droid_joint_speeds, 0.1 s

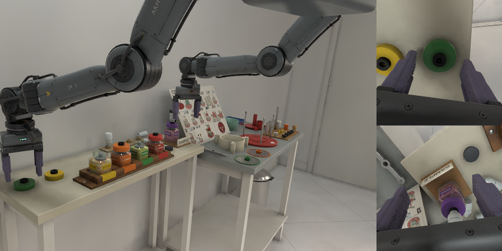R joints 30 -9 -15 57 0 -88 18, 574 -75 963, 0 0 -100, 0 100 0, 94. L joints 16 12 35 57 0 -77 -30, 430 541 861, 0 0 -100, -12 99 0, 66. Torso joints 647. Base. Camera -434 572 1220, 81 -53 -24, -53 -84 7

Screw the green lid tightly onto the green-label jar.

[0.00, 0.00, 0.00, 0.00, 0.00, 0.00, 0.00, 0.00, 0.09, 0.06, -0.02, -0.38, -0.01, 0.27, 0.00, 0.30, 0.000, 0.000, 0.000, 0.00]
